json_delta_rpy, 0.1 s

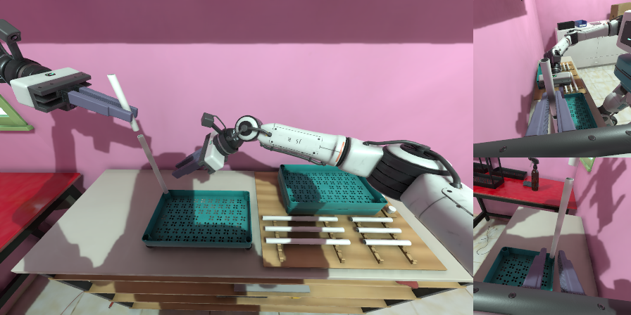R 509 179 175, 3 82 -57, 100 -2 2, 24. L 517 260 357, -1 -91 -42, -100 0 1, 13. Base. Head 0 40. Camera 156 -1 518, 77 0 -64, 0 -100 0

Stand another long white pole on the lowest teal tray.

{"right": {"position": {"x": -3.2, "y": -17.1, "z": -4.6}, "rotation": {"roll": -4.4, "pitch": -0.1, "yaw": -0.1}}, "left": {"position": {"x": -0.4, "y": -0.9, "z": -0.7}, "grip": 0.00}}
